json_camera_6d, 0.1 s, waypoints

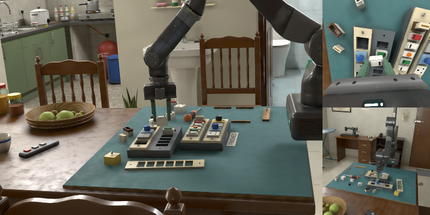R 2 35 1654, 7 96 26, 100 -7 0, 39. Base. Camera 573, -7 -96 -26
{"arm": {"position": [0.002, 0.035, 1.654], "rotation": [-0.020, -0.259, 0.966, 0.997, -0.072, 0.001], "gripper": 0.039}, "base": [0.000, 0.000, 0.000]}

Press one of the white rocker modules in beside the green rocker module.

{"arm": {"position": [0.022, 0.026, 1.685], "rotation": [0.154, -0.270, 0.951, 0.985, -0.028, -0.168], "gripper": 0.029}, "base": [0.000, 0.000, 0.000]}
